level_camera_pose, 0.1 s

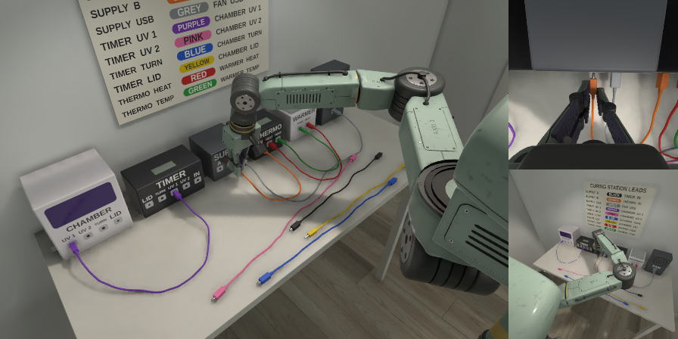R -64 593 743, -14 98 16, 77 0 64, 11. Base. Camera 647, -2 63 77, 100 3 0
R484648436486598516577500564011 B500500500

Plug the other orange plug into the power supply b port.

R482648438486598516577500564000
